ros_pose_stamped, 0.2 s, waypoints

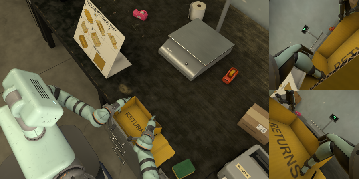R 499 -62 832, 36 29 -89, 79 41 46, 67, tips 12 -16 99, 13 90 103, 5 37 63. L 455 112 853, 56 18 -81, -81 -9 -58, 59, tips 15 11 103, 10 -84 104, 6 -37 62. Base. Camera 87 -472 2062, 32 44 -84, 81 -59 0
right_pose: {position: {x: 0.4991, y: -0.0617, z: 0.8322}, orientation: {x: 0.496, y: 0.835, z: 0.222, w: 0.085}}
right_gripper: {position: 0.0667}
right_thumb: {thumb_x: 0.0123, thumb_y: -0.0159, thumb_z: 0.0992}
right_index: {index_x: 0.0128, index_y: 0.0902, index_z: 0.1028}
right_middle: {middle_x: 0.0051, middle_y: 0.0366, middle_z: 0.0626}
left_pose: {position: {x: 0.4545, y: 0.1120, z: 0.8532}, orientation: {x: -0.719, y: 0.623, z: -0.160, w: 0.264}}
left_gripper: {position: 0.0592}
left_thumb: {thumb_x: 0.0150, thumb_y: 0.0114, thumb_z: 0.1030}
left_index: {index_x: 0.0096, index_y: -0.0842, index_z: 0.1045}
left_middle: {middle_x: 0.0057, middle_y: -0.0367, middle_z: 0.0620}
base: {forward: 0.0000, left: 0.0000, turn_left: 0.000}

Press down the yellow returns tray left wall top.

right_pose: {position: {x: 0.5001, y: -0.0637, z: 0.8220}, orientation: {x: 0.494, y: 0.838, z: 0.218, w: 0.079}}
right_gripper: {position: 0.0508}
right_thumb: {thumb_x: 0.0090, thumb_y: -0.0128, thumb_z: 0.0995}
right_index: {index_x: 0.0147, index_y: 0.0743, index_z: 0.1070}
right_middle: {middle_x: 0.0052, middle_y: 0.0383, middle_z: 0.0646}
left_pose: {position: {x: 0.4536, y: 0.1118, z: 0.8429}, orientation: {x: -0.720, y: 0.621, z: -0.158, w: 0.265}}
left_gripper: {position: 0.0582}
left_thumb: {thumb_x: 0.0110, thumb_y: 0.0094, thumb_z: 0.1031}
left_index: {index_x: 0.0126, index_y: -0.0892, index_z: 0.1035}
left_middle: {middle_x: 0.0057, middle_y: -0.0366, middle_z: 0.0619}
base: {forward: 0.0001, left: -0.0008, turn_left: 0.001}
